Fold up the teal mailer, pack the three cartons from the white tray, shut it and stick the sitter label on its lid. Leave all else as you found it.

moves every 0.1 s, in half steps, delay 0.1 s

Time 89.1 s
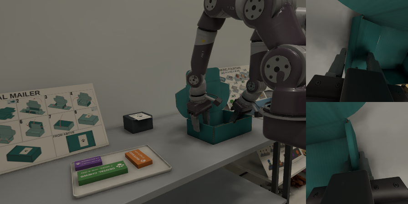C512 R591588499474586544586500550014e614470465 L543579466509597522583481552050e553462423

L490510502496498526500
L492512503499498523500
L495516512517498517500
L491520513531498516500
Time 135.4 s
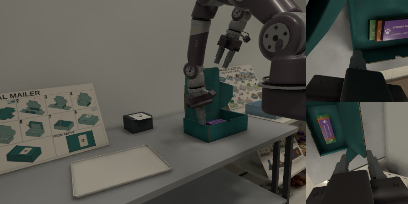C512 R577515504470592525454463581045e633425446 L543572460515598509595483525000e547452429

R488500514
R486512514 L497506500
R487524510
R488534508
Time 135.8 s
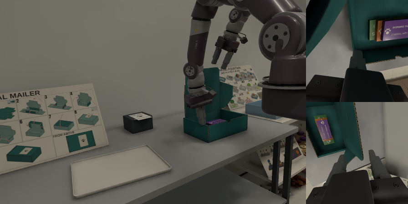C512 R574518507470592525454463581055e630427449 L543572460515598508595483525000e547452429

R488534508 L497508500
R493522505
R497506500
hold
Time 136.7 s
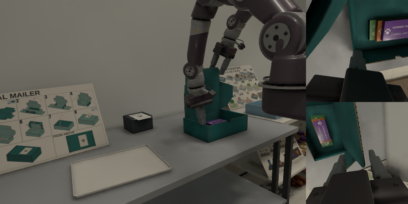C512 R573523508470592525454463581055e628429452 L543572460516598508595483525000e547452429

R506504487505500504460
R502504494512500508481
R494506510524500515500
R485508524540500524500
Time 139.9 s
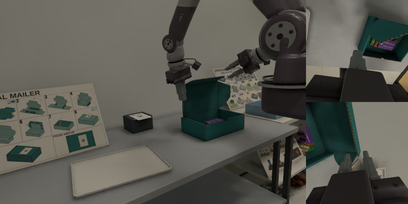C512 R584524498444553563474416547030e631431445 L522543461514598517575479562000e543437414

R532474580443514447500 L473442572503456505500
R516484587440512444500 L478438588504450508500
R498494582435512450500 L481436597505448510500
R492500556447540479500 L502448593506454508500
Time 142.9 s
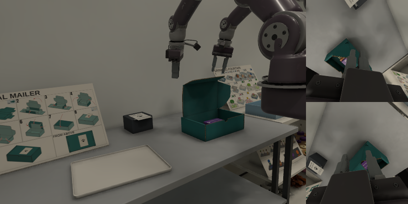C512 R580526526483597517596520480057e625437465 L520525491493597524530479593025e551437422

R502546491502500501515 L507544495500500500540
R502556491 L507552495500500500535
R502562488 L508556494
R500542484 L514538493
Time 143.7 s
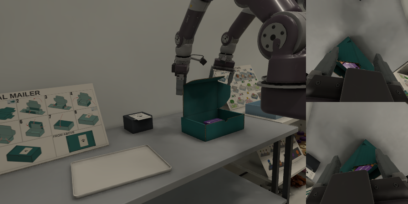C512 R579542518483597518596521479085e622441466 L527540489493597524531479593085e552441425

R478504461 L545504499
R486510464 L539510494
R496516465 L533516486
R510524464 L528522474
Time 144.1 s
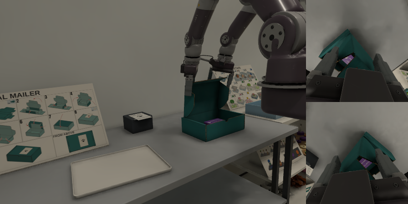C512 R576544509483597518596521480085e619439461 L536542487493597524531480593085e557439425

R518530463 L526528467
R520536464496500499500 L521536466497500497500
R517542467493500496500 L519544469494500495500
R519550471491500495500 L516550472491500495500
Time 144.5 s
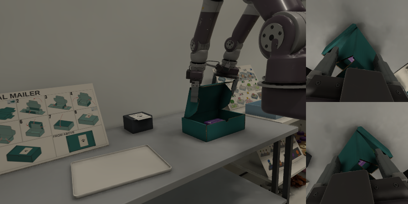C512 R579552502484597516596519479085e618441461 L541550480495597522530481593085e558441426

R517552477491500495500 L511550475493500496500
R514552483491500495500 L507550480493500496500
R513552488491500492500 L506548484491500495500
R509546492492500494500 L503544490493500496500
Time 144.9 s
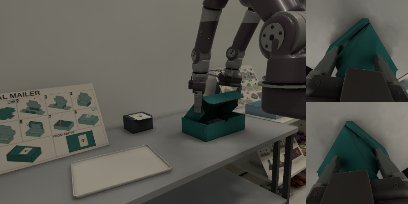C512 R582561498486598511596516478085e616445464 L543560476497599517530485594085e557445429

R507538495 L501534493494500498500
R505524497498500496500 L501520496
R504508498 L498504499
R506476505504500498500 L493474499502498504500
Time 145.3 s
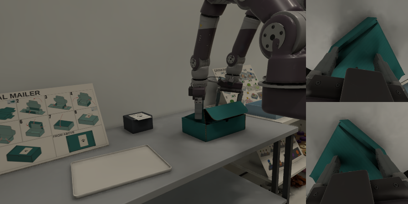C512 R583567497487599508596514478086e614450466 L543566475500599514530486594085e555450432

R511442509509500502500 L487440497509498508500
R512414510513502506500 L488412495514500509500
R512400508513494506500 L485404493514500509500
R513400503502458494500 L474434481505494504500
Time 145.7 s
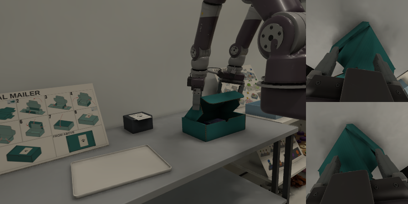C512 R585554500484598515596519479085e619442462 L540552475495597522531481593085e557441425

R513412498491422479500 L461470469494488498500
R502438488492404478500 L455488467488488495500
R491464479500398482500 L454490464488488495500
R482482472504398485500 L457488461490486497500
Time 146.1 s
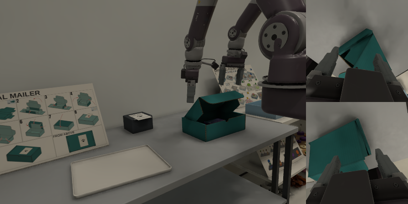C512 R585538497491599503589507545085e625433456 L531545468495598517522485596085e553435417

R477492465506398490500 L460486458490486497500
R476498464508398491500 L458488459490486497500
R476500467509400492500 L457488461490486497500
R475500468508400494500 L457488461490488497500
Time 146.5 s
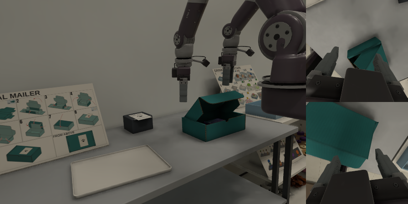C512 R580537490495600504532498595085e621433453 L521543459497600509511491599085e549434414

R473502470508398494500 L457488461488488495500
R474514472508400494500 L459490462488486495500
R475526477507406495500 L463490463490488497500
R484518484503442497500 L477492478
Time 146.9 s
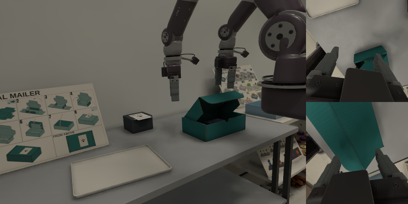C512 R574539485497600506466493594085e618434450 L513541452500600502503498600085e545435412

R497504495501480498500 L494496492497498500500
hold
hold
hold
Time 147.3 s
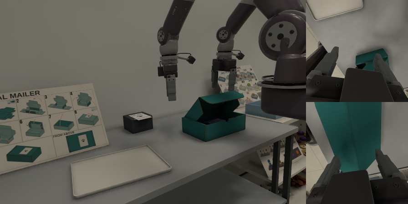C512 R573541484497600506450493586085e616435450 L511541450500600500501500600085e543435412

hold
R506536492500502500509
R510570488500504500500
R509572489
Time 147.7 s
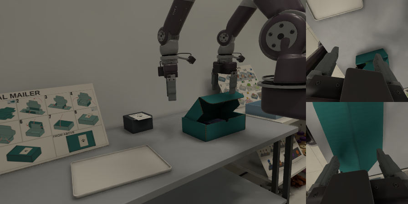C512 R574546483497600506451494587094e615437451 L511541450500600500501500600085e543435412

R506556492
R504550495
R505548497
R504528498
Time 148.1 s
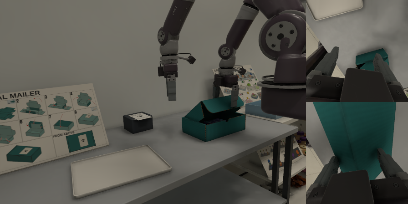C512 R575560482497600506452494587094e608446455 L511541450500600500501500600085e543435412

hold
hold
hold
R502502501503500503490
R500504503507500504490
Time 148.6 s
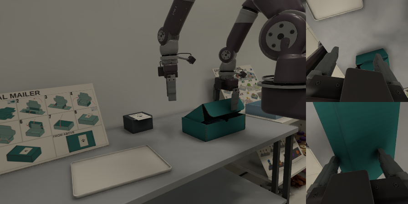C512 R575561482497600506452493587094e608446455 L511541450500600500501500600085e543435412

R504508501513502506469
R505512497515502507500
R505516494516500509500
R505520491514498509500
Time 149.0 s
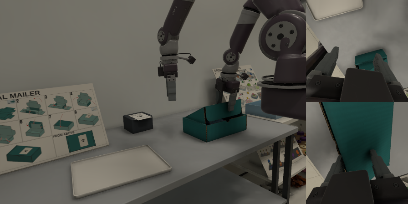C512 R575564482492598517453482586062e608447452 L511541450500600500501500600085e543435412

R505520488509498508500
R505518491506500505500 L503498500
R505512494504500501500
hold
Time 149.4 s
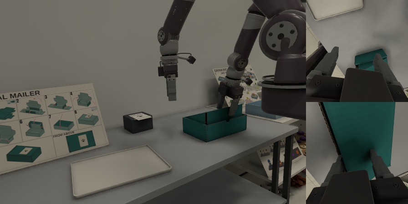C512 R575567481487596524454472584062e611451448 L511540450500600500501500600085e543435412

hold
hold
R504508493491500495532
R503516490482500490500
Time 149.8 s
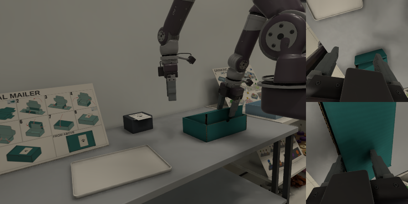C512 R575568480487596524454473584062e610450449 L511541450500600500501500600085e543435412

R504518493478500486500
R504514495476500485500e464502543 Le499502502
R505518494476500488500
R504518495479500490500
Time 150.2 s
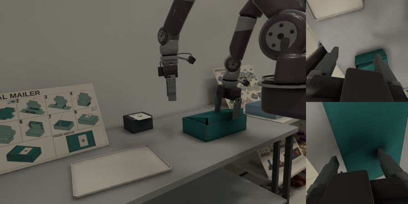C512 R576570479496599510453489587094e603450456 L511541450500600500501500600085e543435412

R503512497487500494500
R506496500494502498500
R517456511498506499500
R532422530500514500500
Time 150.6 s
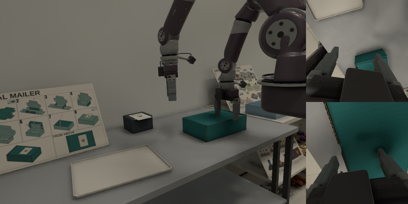C512 R576572479500600500453500588094e602453460 L511541451500600500501500600085e543435412

R561434554500526500500
R584464577500536500500
R593478589500540500500
R594480590500542500500
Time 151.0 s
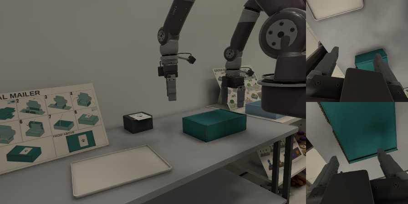C512 R590560492499600500473500596094e617443466 L511540450500600500501500600085e543435412

R595480589500542497500
R588482582501538498500
R557488551501524498500
hold
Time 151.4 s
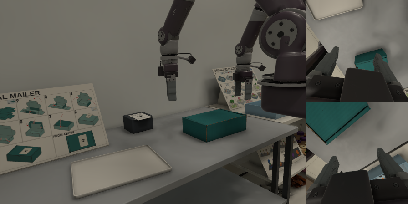C512 R609556509499600499501501600094e629442474 L511540451500600500501500600085e543435412

hold
hold
hold
R503498500
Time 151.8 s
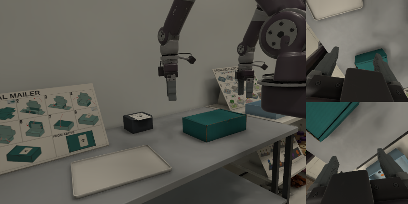C512 R610556510500600499503501600094e629442473 L511541450500600500501500600085e543435412

L492504506503496505500
L464516524510486513500
L433530548519474524500
L408540574531466534500
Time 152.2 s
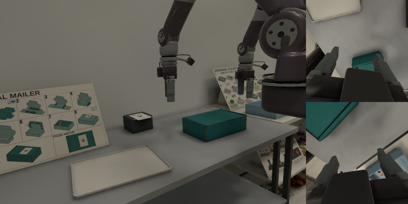C512 R610556510500600500503500600094e629442473 L508542453496600503496497600085e542436413

L402542598546462536500
L411538611559462529500
L434528612567468520500
Re500502500 L457518603566476512500e487574515
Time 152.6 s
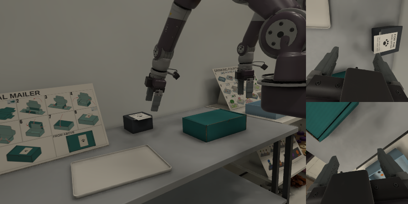C512 R610556510500600500503500600094e629442473 L488552473470591528473464589085e536448420

L480510585558484502500e490562512
Re500502500 L496504560545492496500e492546506
L503500531527498496500e495528503
L502498510e497510500
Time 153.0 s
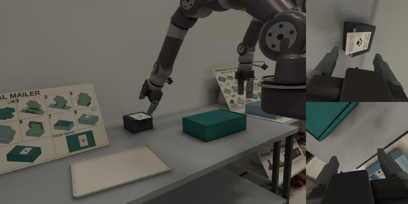C512 R610556510500600500503500600094e629442473 L482556492463573557463432563085e534461423

Le499504502
hold
hold
L504538493500500500460
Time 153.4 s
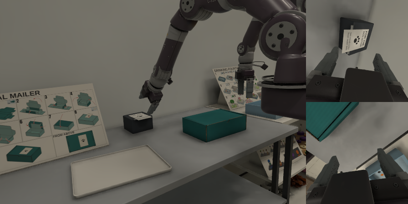C512 R610556510500600500503500600094e629442473 L482556494463571560463429560085e533462423

L506574490502500501460
L498568499502500501460
L491538514500500500489
L488510521
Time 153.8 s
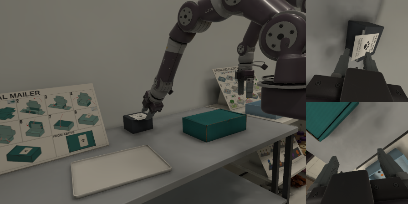C512 R610556510500600500503500600094e629442473 L482568494463571560463429560035e532471425

L486492522
L493490515
hold
hold
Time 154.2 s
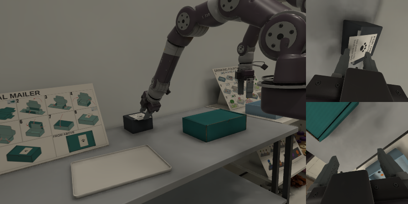C512 R610556510500600500503500600094e629442473 L480568498463571560463429560035e530474427

hold
L506498487
L514498478
L516496475
L515498476
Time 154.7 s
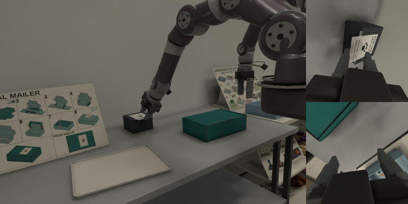C512 R610556510500600500503500600094e629442473 L481568495463571560463429560035e531473426

L510500485
hold
hold
L501512498
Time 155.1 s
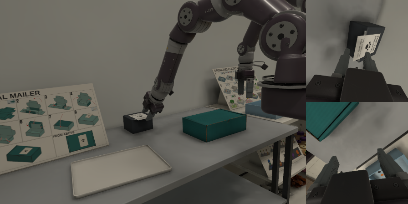C512 R610556510500600500503500600094e629442473 L483568492463571560463429560035e532472425

L501526498
L495520509
L489504519
L489494519
